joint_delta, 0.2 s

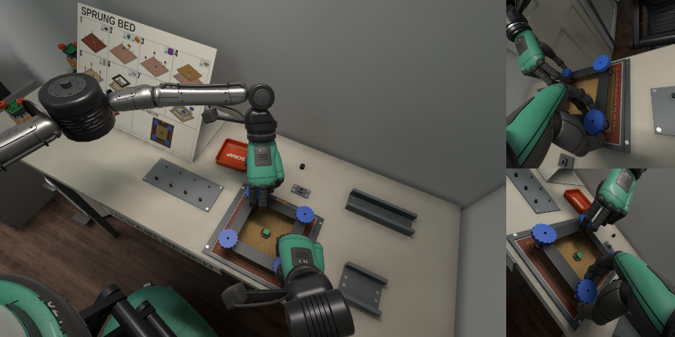R joints 78 81 -74 134 74 -55 21, 414 -187 58, 0 0 -100, 81 59 0, 38, tips 16 19 124, 25 72 125, 6 72 125, -10 41 57, -22 41 51. L joints 94 11 -88 57 124 -87 -89, 506 -35 55, 1 -1 -100, 69 73 0, 38, tips 16 -20 124, 24 -74 125, 6 -73 124, -10 -43 56, -22 -42 51. Torso joints 251. Base. Camera 257 -211 603, 45 34 -83, 65 -76 4

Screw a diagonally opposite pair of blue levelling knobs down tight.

R496495507455627518288504t500498500i500503500m500502500r500500500l500500500 L500559496590488594629504t500502500i500497500m500496500r500501500l501501501 B500500500
